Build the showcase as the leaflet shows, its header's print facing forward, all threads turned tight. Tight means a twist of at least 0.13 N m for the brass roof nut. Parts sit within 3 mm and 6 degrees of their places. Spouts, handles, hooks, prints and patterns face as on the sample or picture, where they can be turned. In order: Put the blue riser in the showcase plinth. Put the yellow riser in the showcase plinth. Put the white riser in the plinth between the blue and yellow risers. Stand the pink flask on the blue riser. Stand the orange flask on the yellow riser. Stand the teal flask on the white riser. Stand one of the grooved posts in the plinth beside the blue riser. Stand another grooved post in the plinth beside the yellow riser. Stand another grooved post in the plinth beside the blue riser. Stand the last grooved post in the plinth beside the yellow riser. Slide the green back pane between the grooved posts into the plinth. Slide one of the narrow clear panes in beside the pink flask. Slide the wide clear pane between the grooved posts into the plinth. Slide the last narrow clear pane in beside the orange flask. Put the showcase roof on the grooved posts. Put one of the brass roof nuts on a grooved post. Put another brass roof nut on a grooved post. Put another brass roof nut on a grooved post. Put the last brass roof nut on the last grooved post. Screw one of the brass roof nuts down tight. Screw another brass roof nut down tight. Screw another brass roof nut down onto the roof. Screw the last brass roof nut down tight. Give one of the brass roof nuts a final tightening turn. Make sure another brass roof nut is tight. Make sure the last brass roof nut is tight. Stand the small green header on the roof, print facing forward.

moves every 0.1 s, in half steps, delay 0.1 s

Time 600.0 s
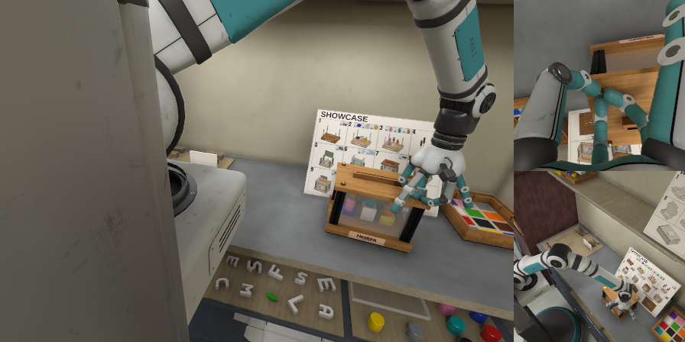C527 R605581374500600500492500600008t500489632i600467639m510508633r495511633l399467639e527463338

R498500499500516500500i493502504m487490487l506502504
hold
hold
Rt500511490m490492490r505489491
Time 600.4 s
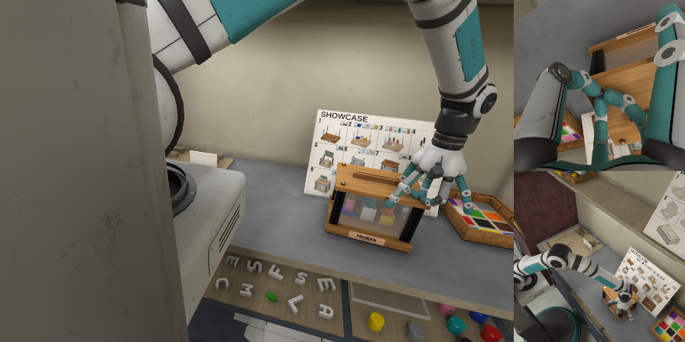C527 R605581374500600500506500600008t500489632i594469643m510508633r495511632l405469643e527463338

Rt500504497i501500500m496497497r502496497l499500499
Rt500499500i502500499m500501500r500501500l498499499
hold
Rt500499500m501501500r499501500
R496498499t500499500m501501500r499501500
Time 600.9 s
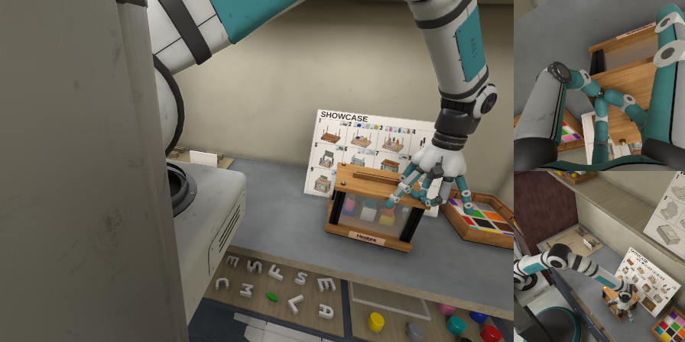C527 R605581374500600500506500600009t500488632i594469643m510509633r495512632l404469643e527463338

Rt500496500m502503500r497503500
Rt500493500i506498496m503507500r495505500l495498496
R498498499i512496492m502506500r495503500l490497492
Ri513496491m500504500l489497492
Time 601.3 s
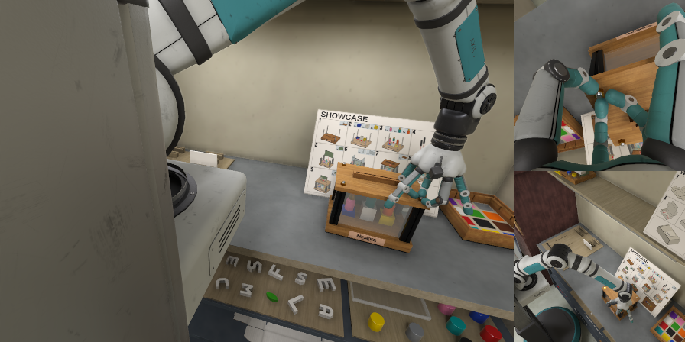C527 R605581374500600500505500600016t500484632i595469642m512511632r493515632l403468642e527463338

Rt500499500i511496492l489497492
Ri508497494r499500500l492497493
hold
Ri502499498l497499497
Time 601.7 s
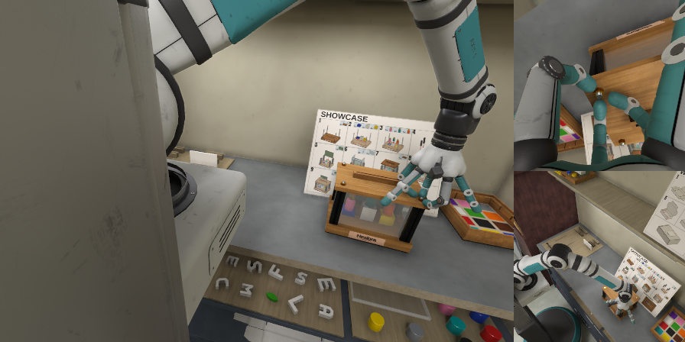C527 R605581374500600500505500600022t500480632i609465633m512515632r489516632l391465633e527463338

Ri502499498
R498494499t500498500m501502500r498502500
R498484499t500497500i502500498m502504500r497503500
R499470502500494500500l497499497
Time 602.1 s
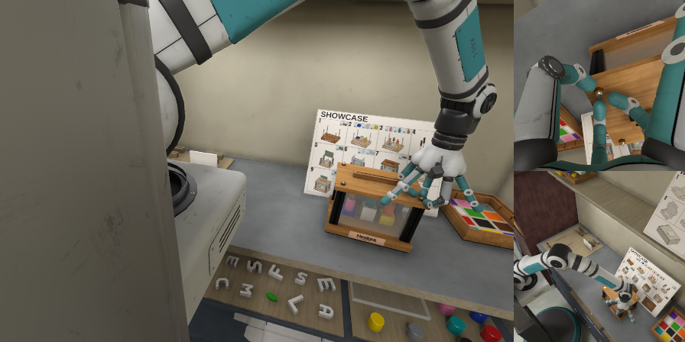C527 R605581374500600500505500600025t500479632i612463630m512516632r488517632l390464631e527463338

R504460515500470500500l497499497
R511456530500442500500i502499498
R516466539500422500500i503499497
R520476544500414500500
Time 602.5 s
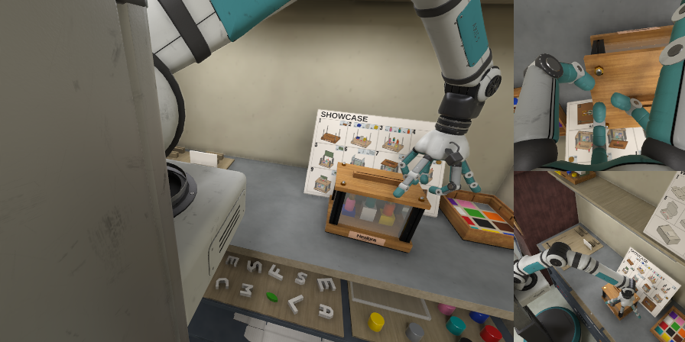C527 R607573379500600500475500597030t500477632i611464631m514519632r486519632l389464631e526462339

R522484545500412500500
R522488545501412498500
R519496546501412498500
R515504548500412500500
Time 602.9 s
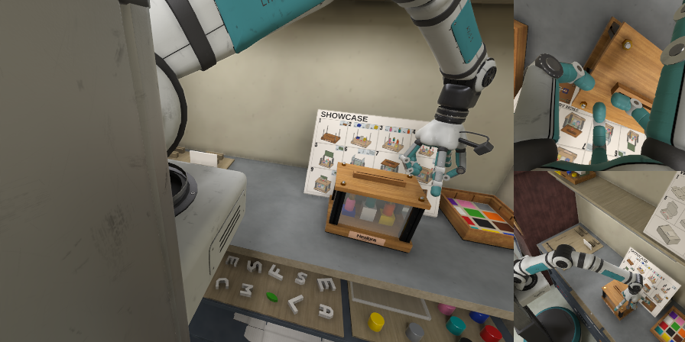C527 R612570389500600500421500561030t500477632i612464630m514519632r486519632l389464631e528468344

R511510547500412500500
R509512549501412498500
R507514549501414498500
R506518543500420500500
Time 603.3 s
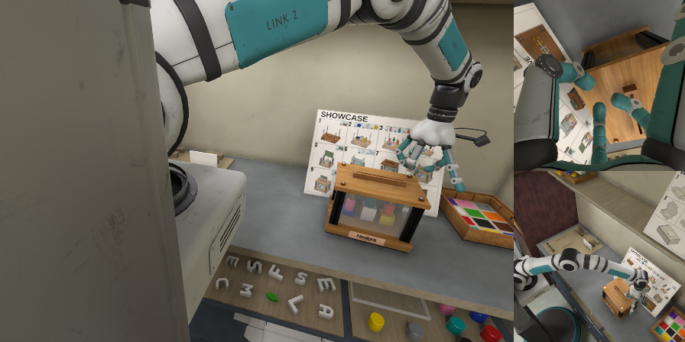C527 R615573400500600500400500499030t500477632i612464630m514519632r486519632l389464631e531478349

R503522530500448500500
R501524513501476498500
R499514502
hold
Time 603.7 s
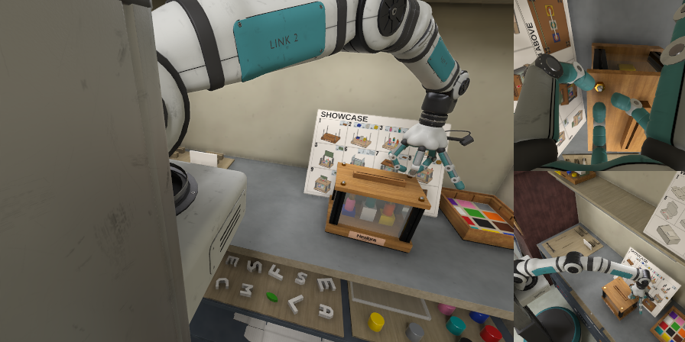C527 R616578406500600500406500466030t500477632i612464630m514519632r486519632l389464631e533487353

hold
R497502498t500501500i501500499m499499500r501499500l499499498
R497510498t500504500m497496500r503496500
R495514497
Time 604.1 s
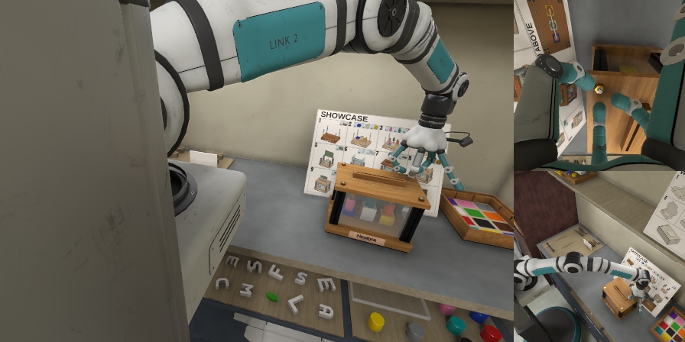C527 R616579406500600500406500466029t500478632i611464631m513519632r487518632l390464631e533488353

R495510497t500504500i502499498m497496500r503496500
R497504498t500504500m497496500r503496500
Rt500504500m497496500r503496500l496499496
Rt500504500m497496500r503496500
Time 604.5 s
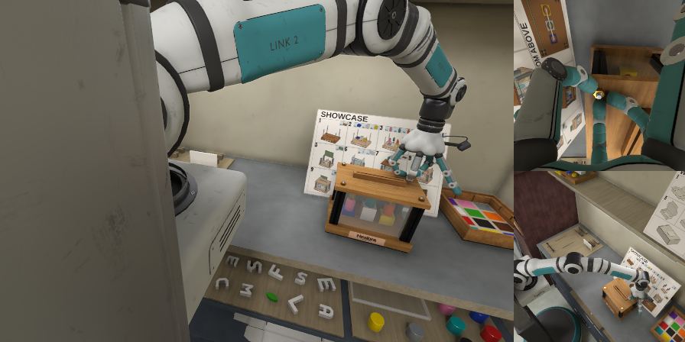C527 R616581406500600500406500466017t500483632i611464631m510514633r490514632l392464633e533488353

Rt500504500m497496500r503496500
Rt500504500m497496500r503496500
Rt500504500m500499500r500499500
Rt500505496i499500500m497496496r503496496l497499497
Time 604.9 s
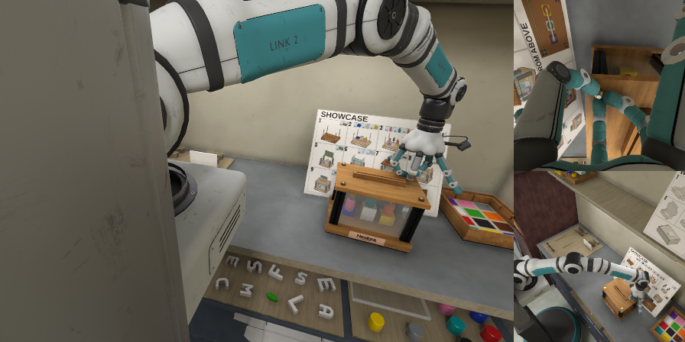C527 R616581406500600500406500466009t500487633i612464630m508510633r492510633l391464633e533488353

R498500499500502500500t500510491i497501503m493491491r507491491l499500500
R497500498502518501500t500514487i494502505m491487487r509488487l503501502
R497498498502536501500i494502505m491488488r509488488l505502504
R497498498500548500500i494502505m490487488l506502505
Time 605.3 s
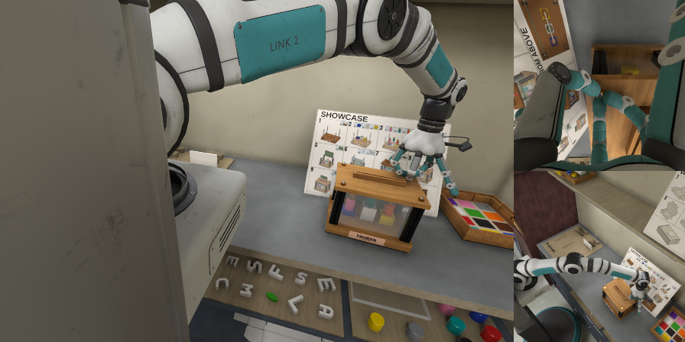C527 R616581406500600501403500475008t500488632i607465635m508510632r493510632l393465634e533489353

R497498498500552500500i494502505l506502505
R497498498500552500500l506502504
R497498498500550500500t500514487l503501502
R497498498500532500500
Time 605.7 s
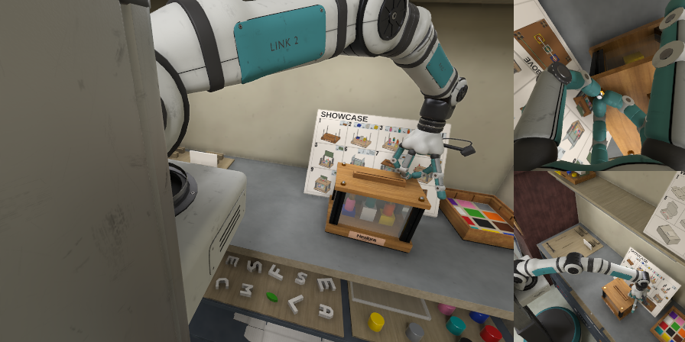C527 R616581406500600500401500514008t500488632i601467640m508510633r493510632l401467640e533489353

Rl503501502
hold
hold
Rt500508494m494493494r505493495l500501500
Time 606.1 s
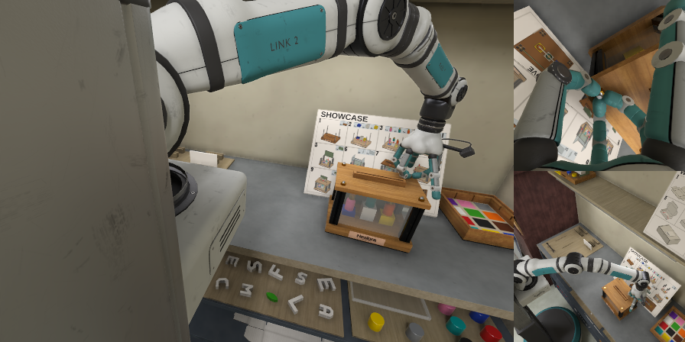C527 R616581406500600500403500523008t500488632i600467640m508510633r493510632l403468642e533489353

Rt500501500m500499500r500499500l498499499
Rt500499500m500501500r500501500
Rm501501500r499501500
Rt500499499
Rt500498500m501501500r499501500l500500499
Rt500494500i501500499m503504500r497504500l498500499
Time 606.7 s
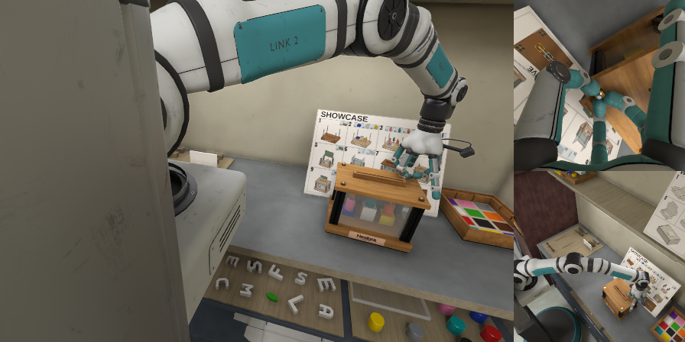C527 R616581406500600500403500523011t500487632i600467640m508511633r492511633l401467641e533489353

Rt500493501i507498495m504506500r496506500l492498494
Rt500496500r497505500
Ri509497493m501502500r499502500l493498495
Ri507498494l491497492
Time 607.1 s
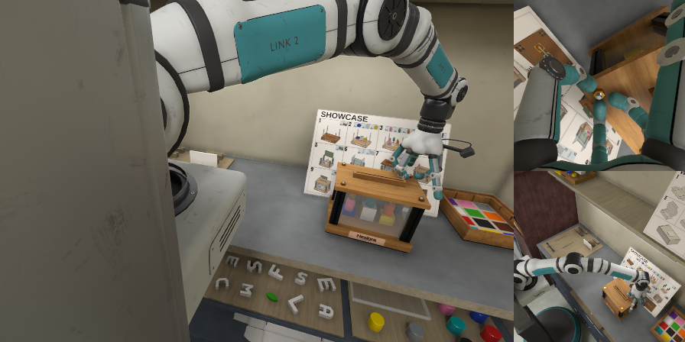C527 R616581406500600500403500523023t500481632i605466636m512516632r489516632l397466637e533489353

Ri506498495
Rl495498495
Rl496499496
hold
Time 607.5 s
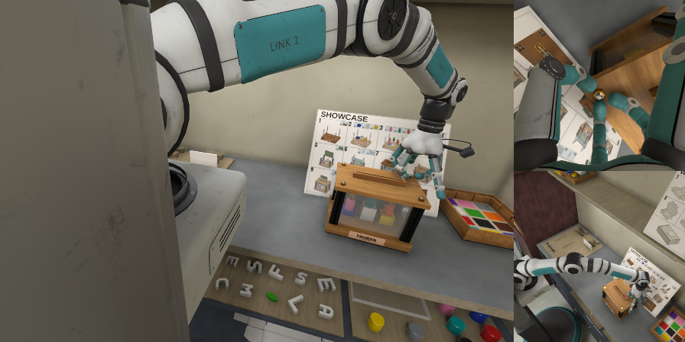C527 R616581406500600500403500523022t500481632i611464631m511516632r489516632l390464631e533489353

R497496500500492500500i501500499
R497496500500476500500
R497496498500458500500
R497496498500438500500
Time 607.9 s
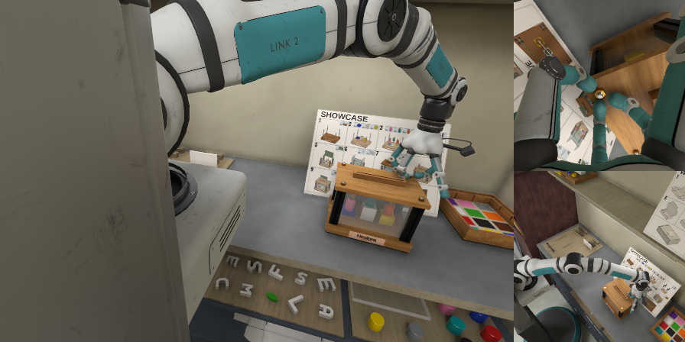C527 R616581406500600500401500510022t500481632i612464629m511516632r489516632l387464629e533489353

R497496498500434500500
R497496498500448500500
R497496498500468500500
hold
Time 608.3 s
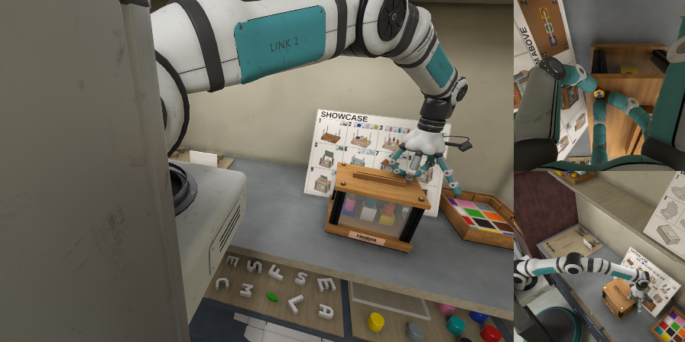C527 R616581406500600500405500469022t500481632i613464629m511516632r489516632l387464629e533489353

R498498499501498498500
hold
R497496498500500500500
Rt500503500m498497500r502497500
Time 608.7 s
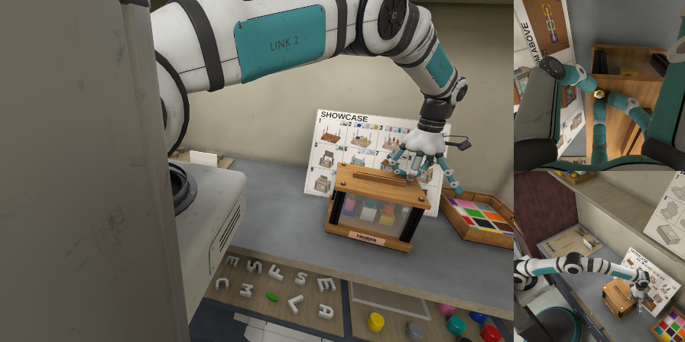C527 R616581406500600500406500466022t500481632i613464629m511516632r489516632l387464629e533488353

R498498499t500505500m497496500r503496500
R498500499
Rt500504500m497496500r503496500
Rt500504500m497496500r503496500
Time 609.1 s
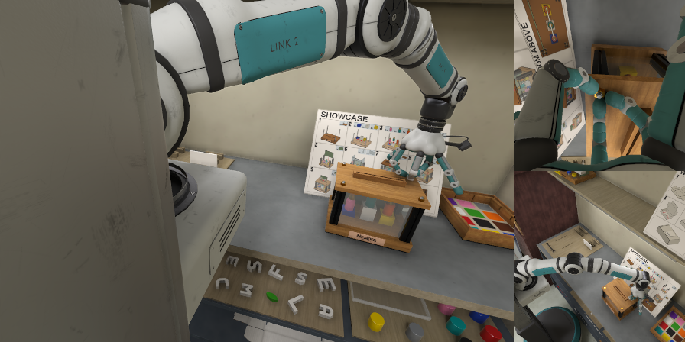C527 R616581406500600500406500466014t500485632i613464629m509512632r491512632l387464629e533489353

Rt500504500m497496500r501498500
Rt500505501m500500499r499500500
Rt500502498i499500500m498497497r502497497l501500501
Rt500505495i496501504m496495495r505494495l503501503
Rt500502497i494502505m497497498r504496497l504501504
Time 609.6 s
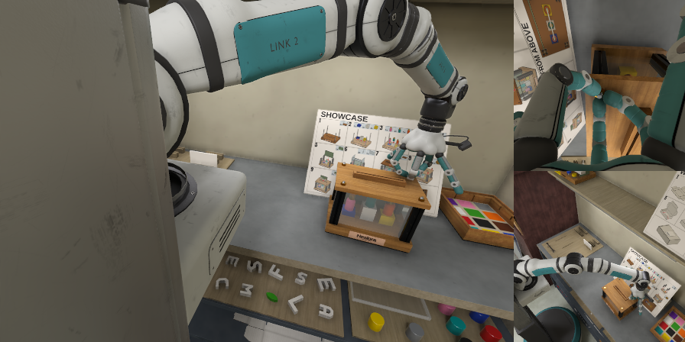C527 R616581406500600500406500466009t500489633i612464630m508510633r492511633l387464629e533489353

Ri495501504l504501504
R496500499t500503497i496501503m497497498l506502505
Rt500504496i497501502m496497497r504496496l504501503
hold
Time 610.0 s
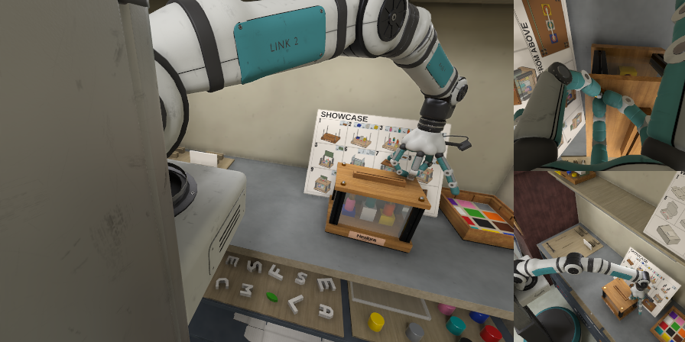C527 R616581406500600500406500466008t500488632i606465634m508510632r492510633l392465633e533489353

Rt500505496i497501502m496497497r504495496l503501502
hold
Rt500506495i497501502m495496496r505495496l503501502
hold
R498500499500510500500t500507494i497501502m494495495r505494495l503501502
R498500499500528500500
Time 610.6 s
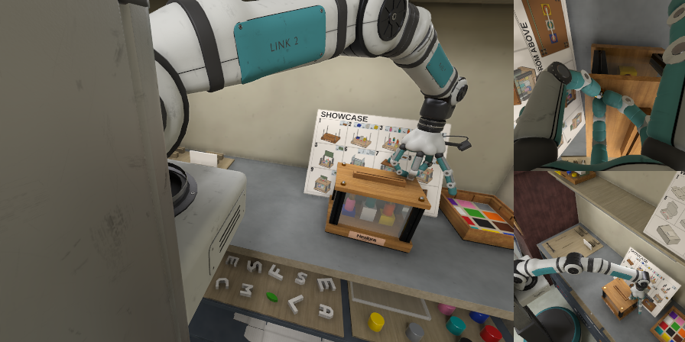C527 R616581406500600500406500467008t500488632i602467637m508509632r492510632l398467637e533489353

R498500499500544500500t500508493i498501502r506493494l503501502
R498500499500550500500
R498500499501554498500t500509493i497501502m493494494l503501502
R498500499501554498500t500509493m492494494r506492493
